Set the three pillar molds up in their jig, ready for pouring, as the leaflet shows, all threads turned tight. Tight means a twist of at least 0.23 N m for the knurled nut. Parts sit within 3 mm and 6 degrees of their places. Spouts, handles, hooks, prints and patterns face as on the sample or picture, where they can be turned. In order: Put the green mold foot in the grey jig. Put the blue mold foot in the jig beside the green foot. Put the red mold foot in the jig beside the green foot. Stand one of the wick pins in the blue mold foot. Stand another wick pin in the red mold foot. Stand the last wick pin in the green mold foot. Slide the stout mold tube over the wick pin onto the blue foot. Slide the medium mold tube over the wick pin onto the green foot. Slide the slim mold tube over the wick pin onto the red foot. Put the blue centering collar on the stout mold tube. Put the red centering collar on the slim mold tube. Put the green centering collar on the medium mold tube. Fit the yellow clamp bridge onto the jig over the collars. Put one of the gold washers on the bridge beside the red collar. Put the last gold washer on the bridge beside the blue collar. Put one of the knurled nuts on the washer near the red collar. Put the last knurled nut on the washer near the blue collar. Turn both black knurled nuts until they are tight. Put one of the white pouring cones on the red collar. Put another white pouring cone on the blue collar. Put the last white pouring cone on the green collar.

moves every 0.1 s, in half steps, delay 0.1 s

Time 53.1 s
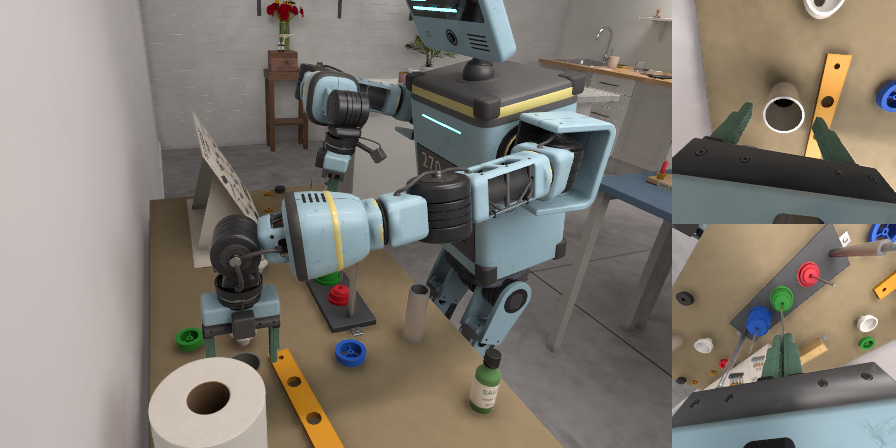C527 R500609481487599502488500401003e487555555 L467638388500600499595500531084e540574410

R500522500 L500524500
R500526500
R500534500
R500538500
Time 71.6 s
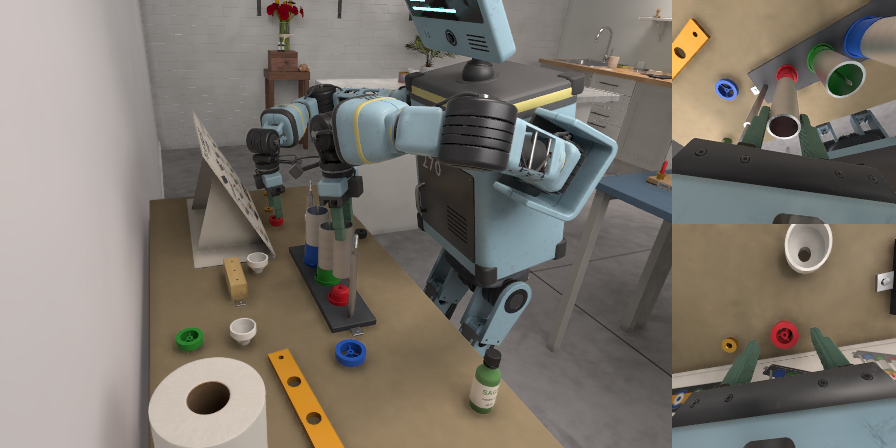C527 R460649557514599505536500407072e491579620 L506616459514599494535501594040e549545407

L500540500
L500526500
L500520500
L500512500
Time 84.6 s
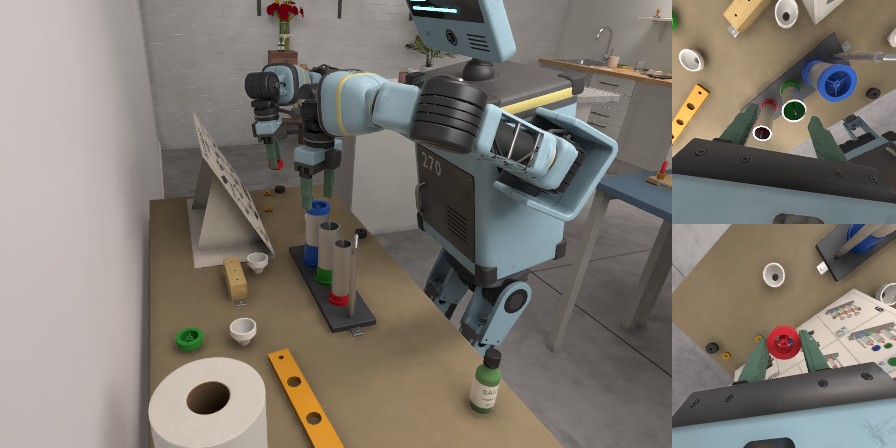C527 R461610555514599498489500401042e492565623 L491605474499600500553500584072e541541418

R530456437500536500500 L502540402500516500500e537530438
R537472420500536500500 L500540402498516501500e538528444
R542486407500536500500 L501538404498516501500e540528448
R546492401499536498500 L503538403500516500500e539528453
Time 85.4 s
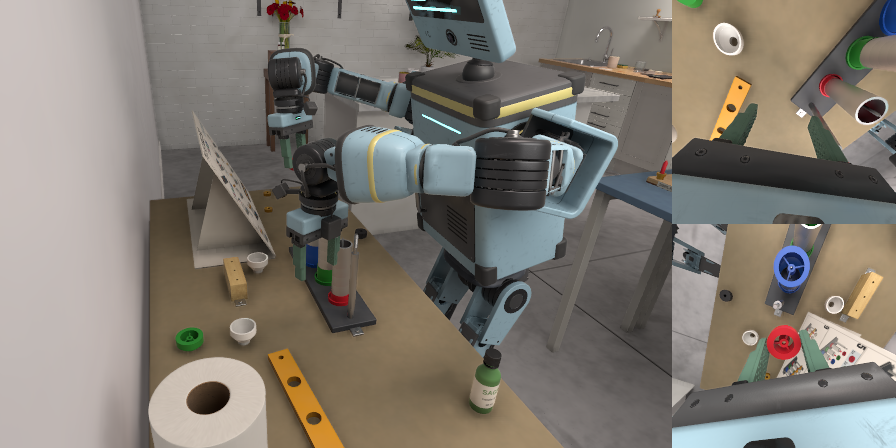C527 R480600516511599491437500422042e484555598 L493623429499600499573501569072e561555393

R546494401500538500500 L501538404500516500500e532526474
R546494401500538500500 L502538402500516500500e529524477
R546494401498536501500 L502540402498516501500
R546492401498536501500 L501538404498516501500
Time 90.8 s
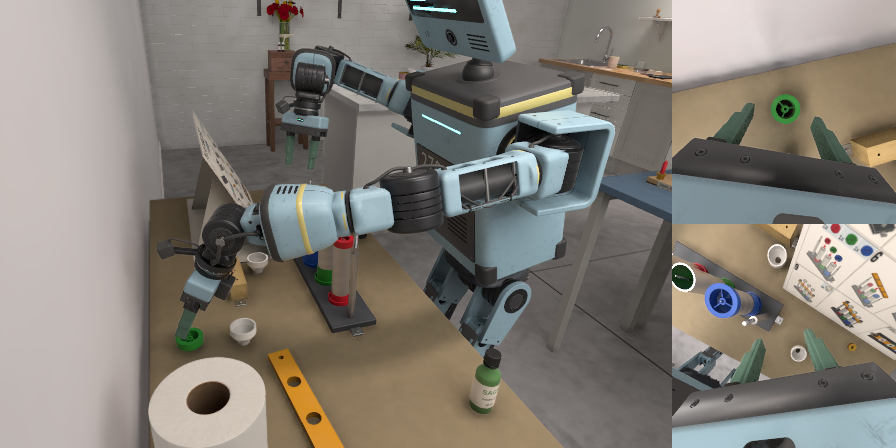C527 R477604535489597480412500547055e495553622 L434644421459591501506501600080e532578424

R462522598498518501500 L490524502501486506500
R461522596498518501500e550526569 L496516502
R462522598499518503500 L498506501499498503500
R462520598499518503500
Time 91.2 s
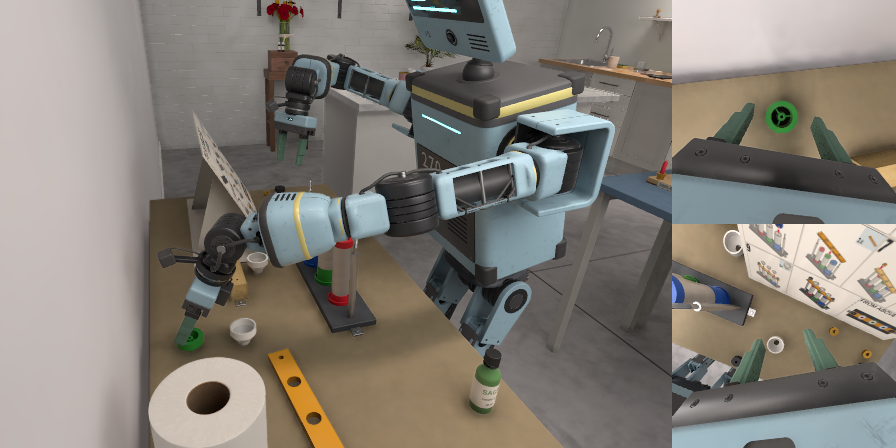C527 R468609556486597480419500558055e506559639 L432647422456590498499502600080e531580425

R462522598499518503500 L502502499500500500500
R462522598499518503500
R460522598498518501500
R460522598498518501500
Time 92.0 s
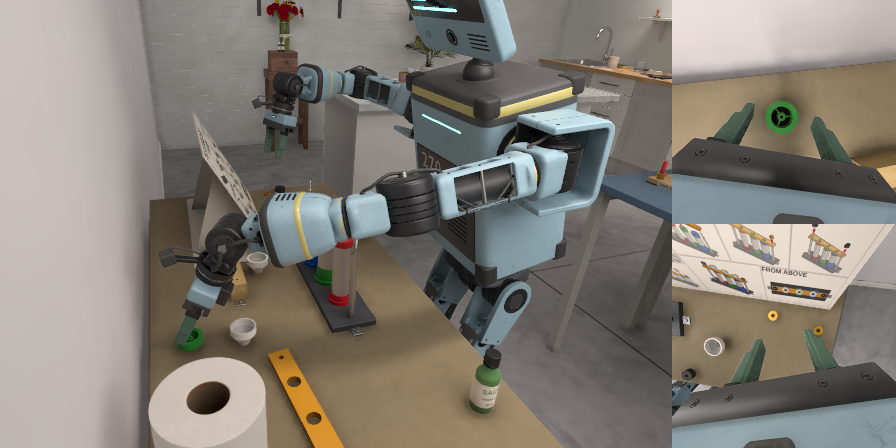C527 R452618596478596482436500577055e523569654 L432647422456590498499502600080e531580425

R468552582501516502500
R477574559501510502500
R487592537499506503500
R493598514
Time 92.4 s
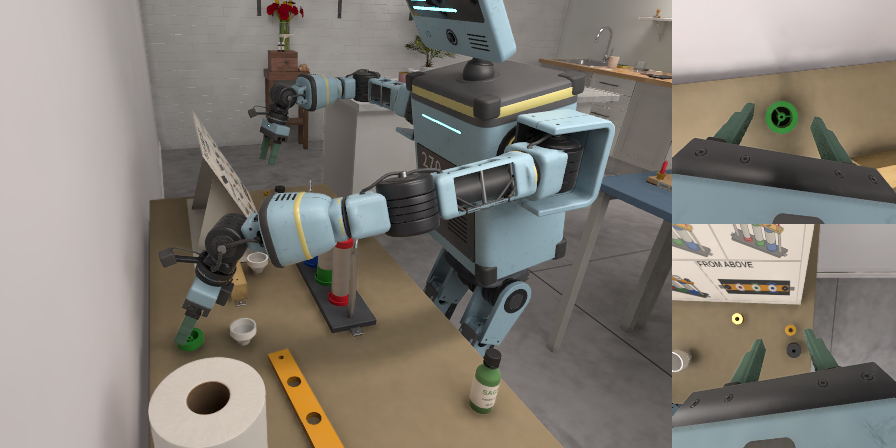C527 R445634612475596484444500583055e527572656 L432647422456590498499502600080e531580425

R499594503500502500500
R500574500
R500550500
R500526500 L500498500
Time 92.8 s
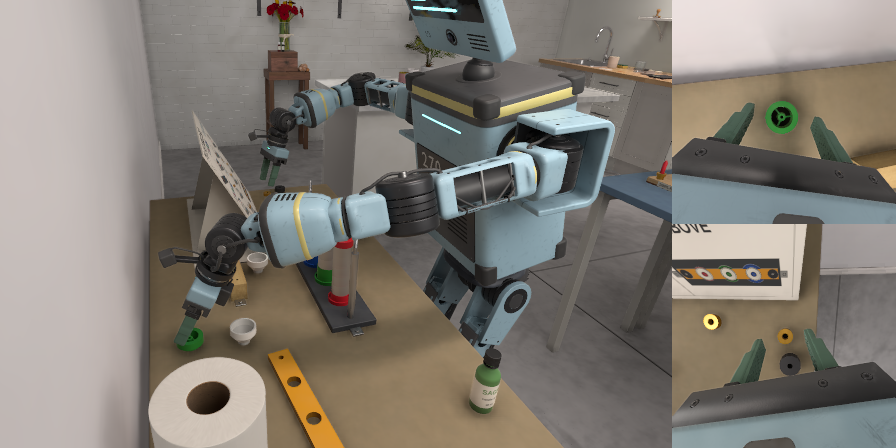C527 R445650612476596484445500583055e525574655 L432647422456590498499502600080e531580425

hold
hold
hold
L500522500
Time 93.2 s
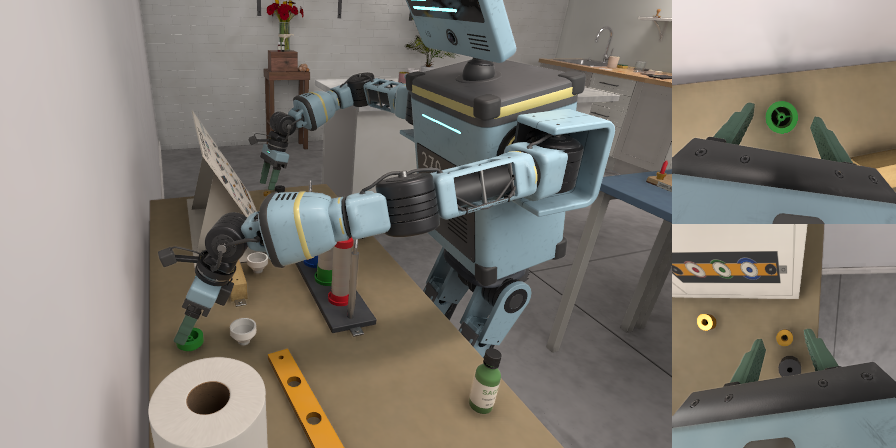C527 R445652612475596484445500583055e524574654 L432647422456590498499502600080e531580425

L500540500
L500542500
L499528498
L502518499
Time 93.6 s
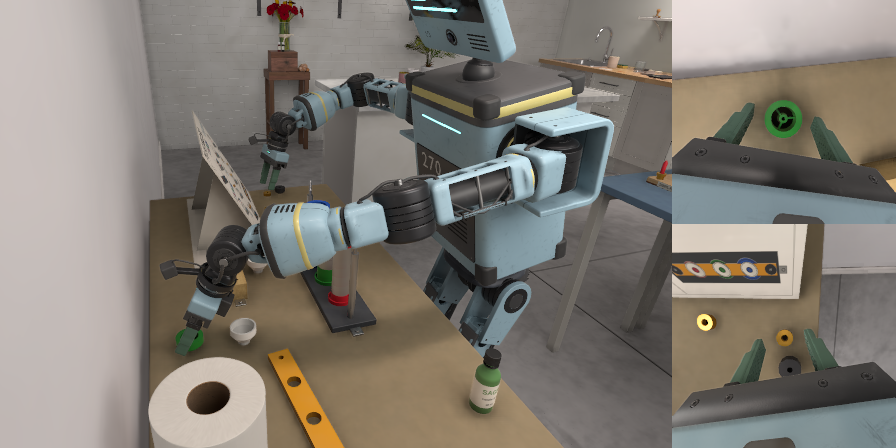C527 R445652612475596484445500583055e525574654 L432655421456590498500502600080e531585428

hold
hold
hold
L500500500499498498465
hold
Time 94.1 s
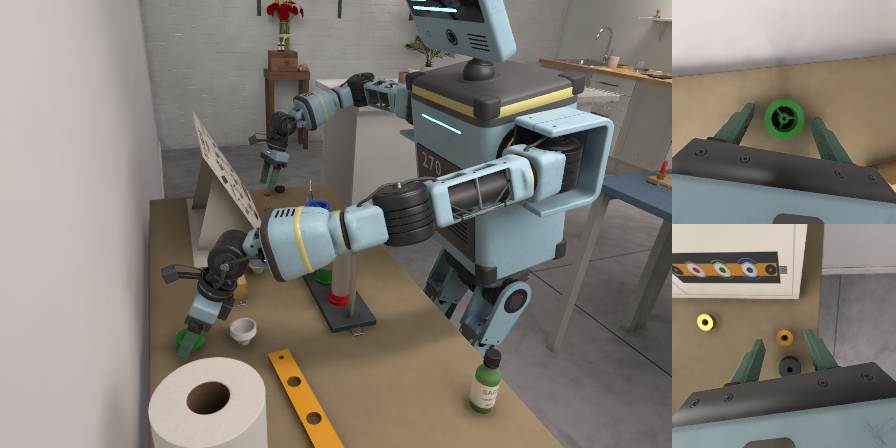C527 R445652612475596484445500583055e525574654 L432655421456590498499502600080e531586428

L498500501500500500500
L500500500
hold
hold
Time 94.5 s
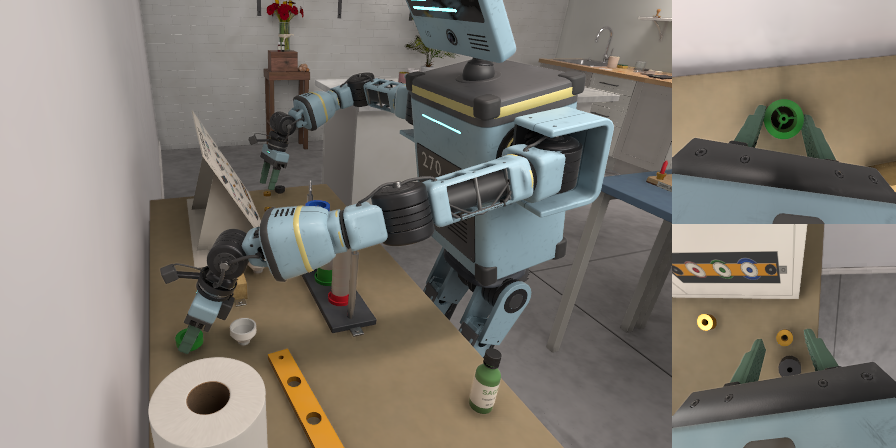C527 R445652612475596484445500583055e525574654 L432655421456590498499502600050e531586428

hold
hold
L507482506
L516462515
L528452522
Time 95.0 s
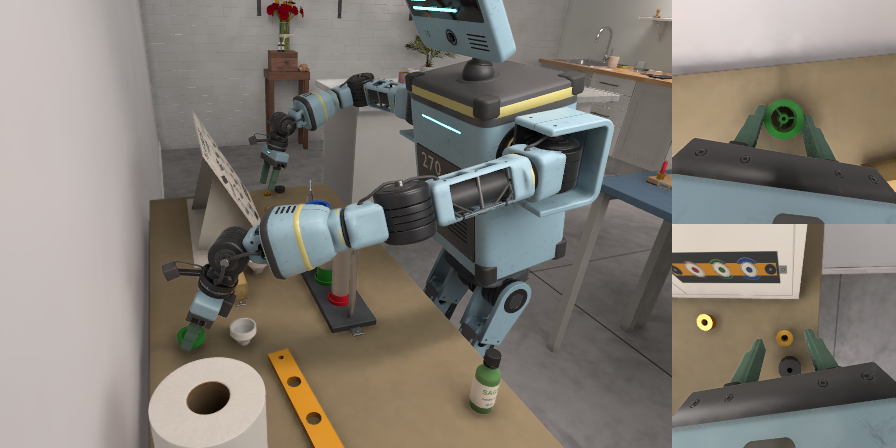C527 R445652612475596484445500583055e525574654 L434651423456590498499502600050e532582423

R502500499 L540456534e523438449
L553454546
L563450554
L569450558
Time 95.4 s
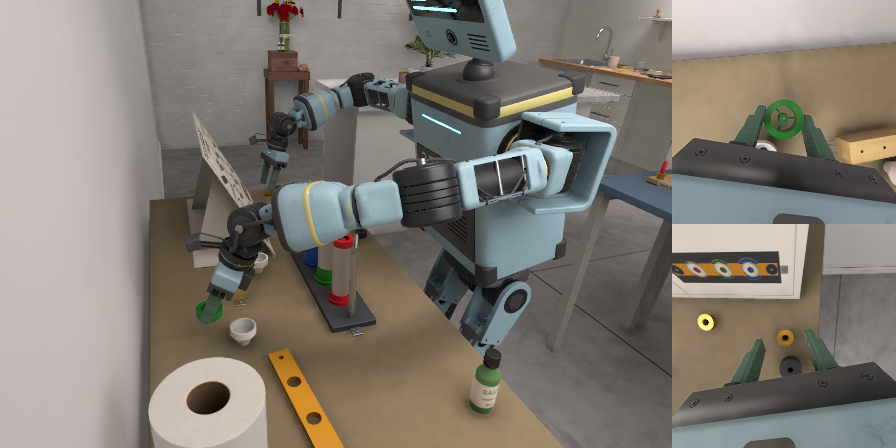C527 R445652612475596484445500583055e525574654 L444641432456590498499502600050e538567413

L570448560500498500500e527436474
L571448561e524436484
L571448561
L570448560501500497500
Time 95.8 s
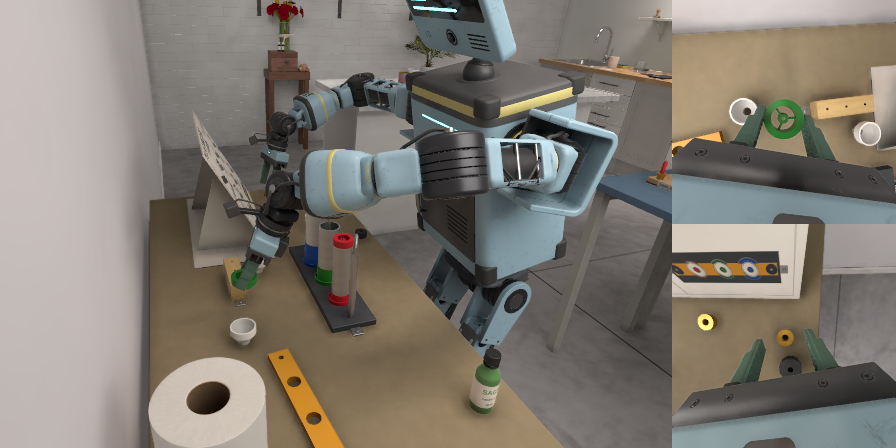C527 R445652612475596484445500583055e525574654 L457631444455589497498502600050e543557409

L570450560
L570450560e518452500
L569448562500498500500
L569446562
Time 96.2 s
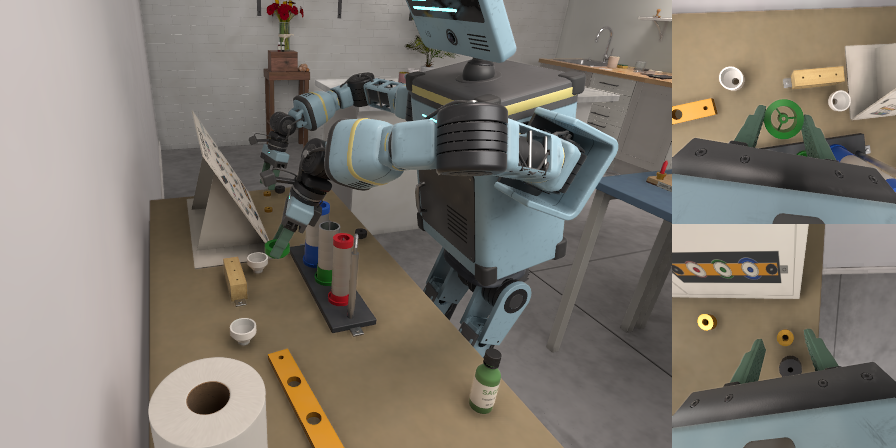C527 R445652612475596484445500583055e525574654 L472620457455589498497501600050e548547407

L569448560
L568450559e510454517
L568454559e508452525
L560468551
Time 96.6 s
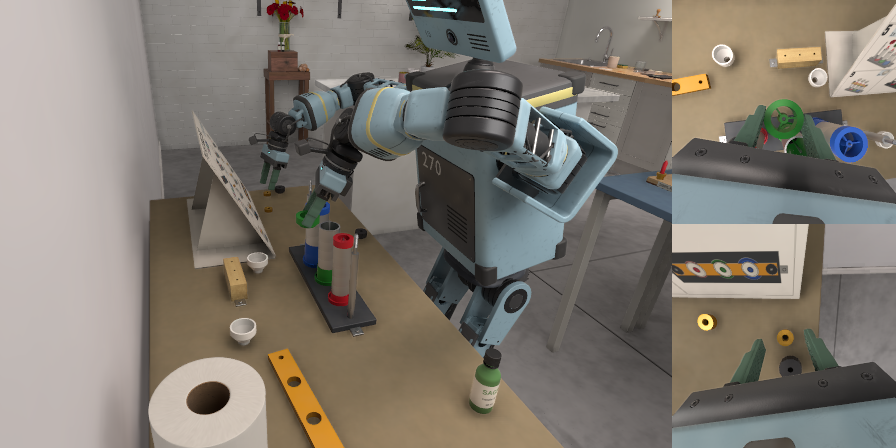C527 R445652612475596484445500583055e525574654 L487609471455589498496501600050e550537410

L549484543499498498500
L534508530
L519522517
L508520507
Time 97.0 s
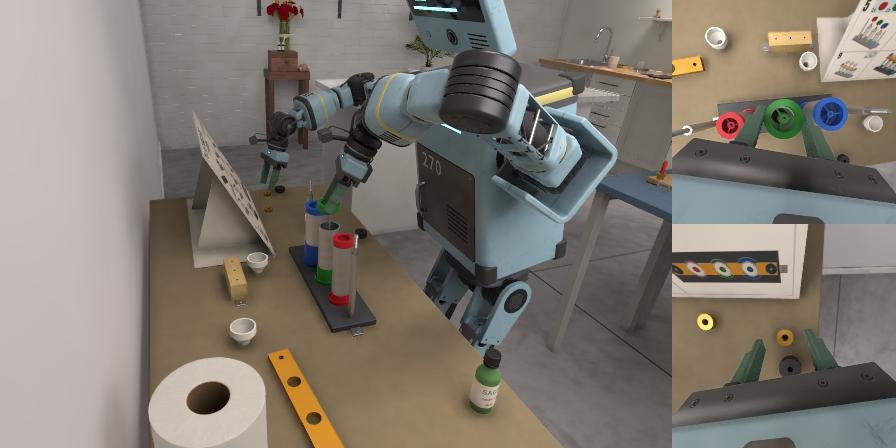C527 R445652612475596484445500583055e525574654 L497607479455589497495501600050e550532414

hold
hold
hold
L502512499
L502524499502498499500
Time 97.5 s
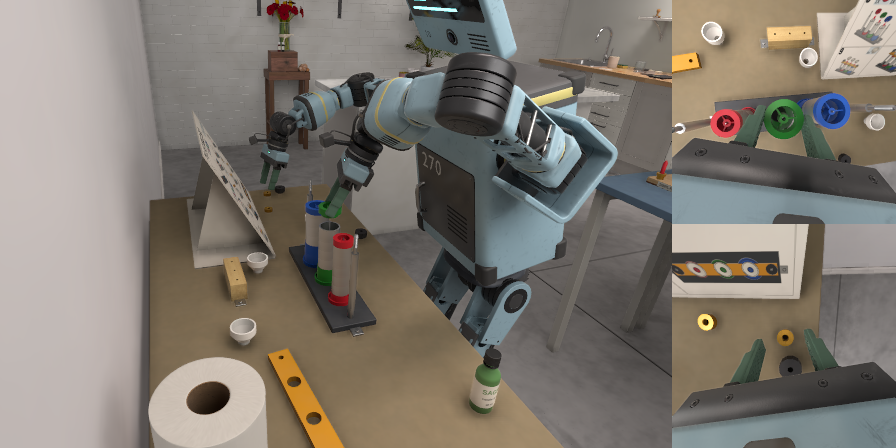C527 R445652612475596484445500583055e525574654 L497609480456590497495501600050e549533415

L500528500
L500526500
L500522500
L500518500e495500504
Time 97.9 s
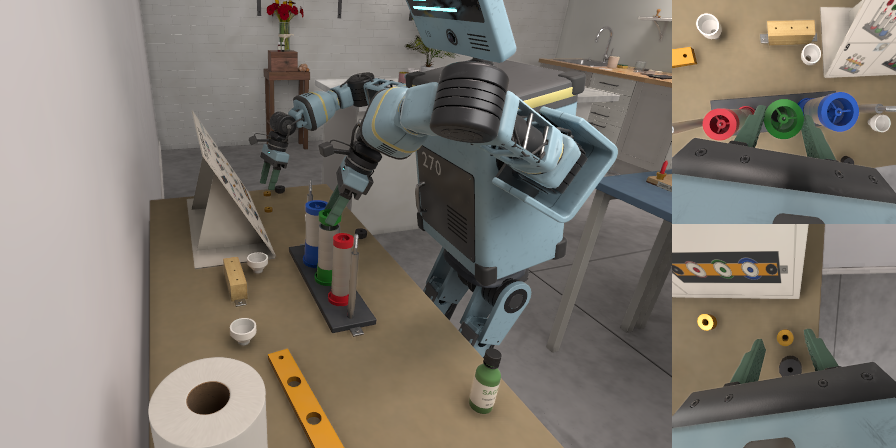C527 R445652612475596484445500583055e525574654 L497615480456590497495500600050e547536415

L500516500e494502507
L501512502
L500506500
hold
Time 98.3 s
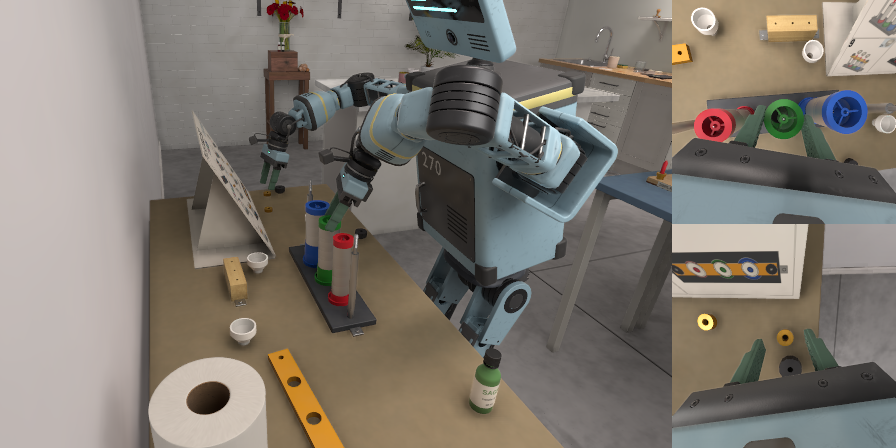C527 R445652612475596484445500583055e525574654 L497618480456590497495500600050e545537416

L500504500
hold
L500504500500500500513
hold
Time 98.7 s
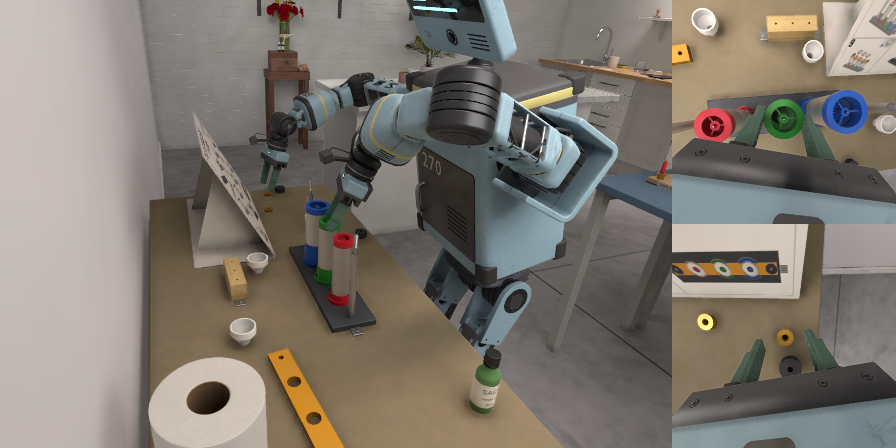C527 R445652612475596484445500583055e525574654 L497618480456590497495501600051e545537416

hold
hold
hold
hold
L500476500500500500505
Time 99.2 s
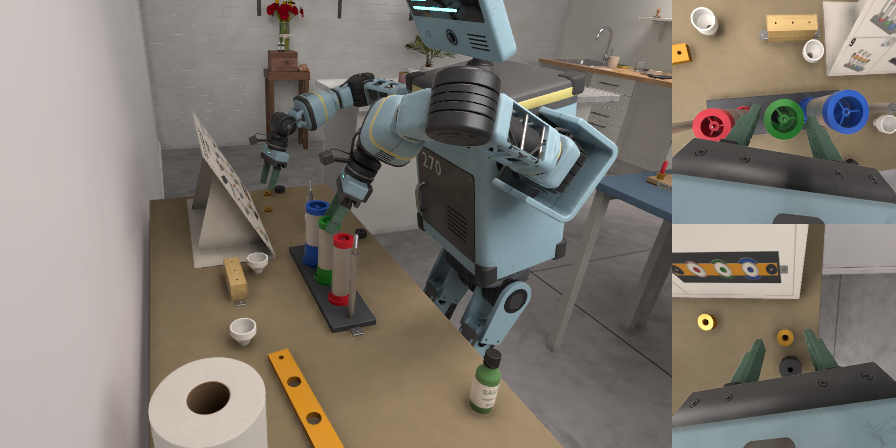C527 R445652612475596484445500583055e525574654 L497619480456590497495501600063e545537416

L499450498
L500432496500508496500
L501432488499516494500
L500452471499518494500
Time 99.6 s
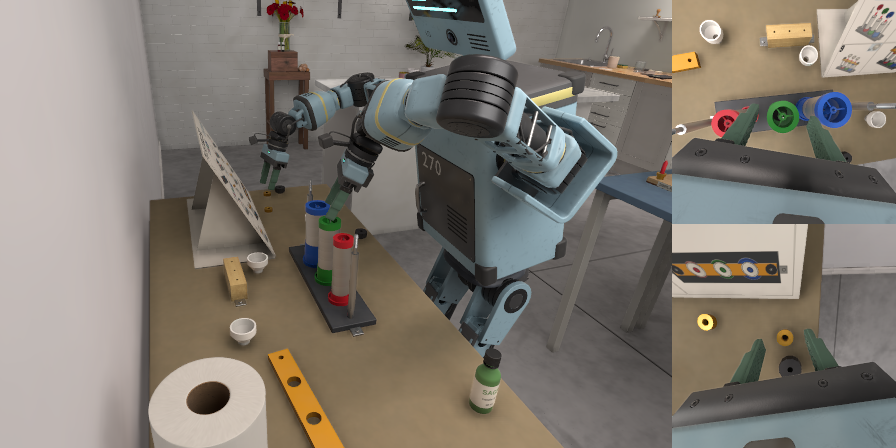C527 R445652612475596484445500583055e525574654 L497607479457590499499501600068e549533414

L498482454499518494500e538504458
L495502434498518492500e541518447
L495510418498520492500e547530440
L495516405500522491500e553536439
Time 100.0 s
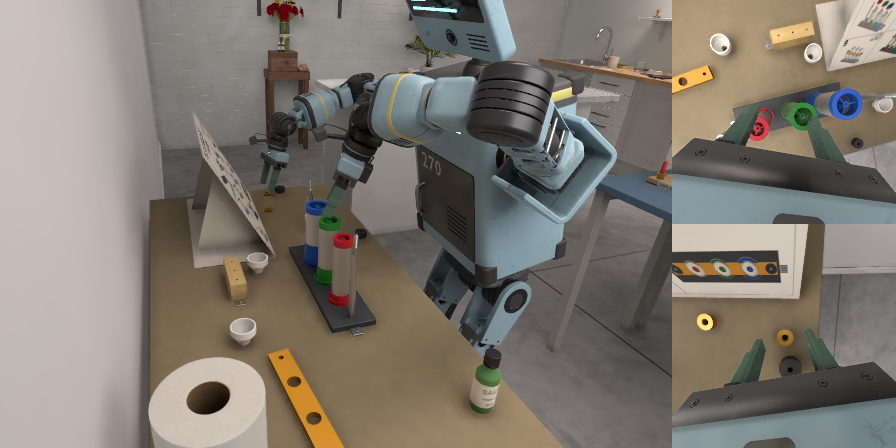C527 R445652612475596484445500583055e525574654 L497604465463593504515501599068e560536401

L496522398498524490500
L494520394496526491500
L496524393496526491500
L494520394496526491500
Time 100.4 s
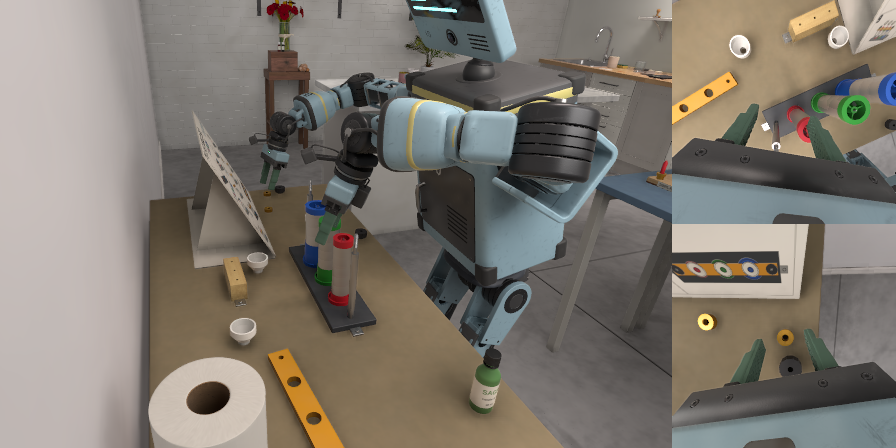C527 R445652612475596484445500583055e525574654 L497608445471595508531501595068e569543393

L494520394496526491500e533528476
L496520393496526491500e527520483
L496520393494526492500
L493520393494526492500
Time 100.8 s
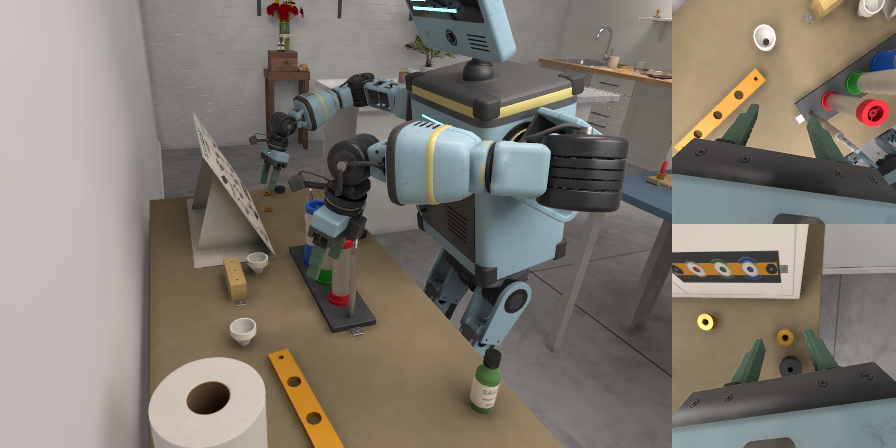C527 R445652612475596484445500583055e525574654 L496613421480597511548501588068e577550386

L493524393494526492500
L493520393492526493500
L494522394492526493500e489514501
L494534399492528493500e482512504
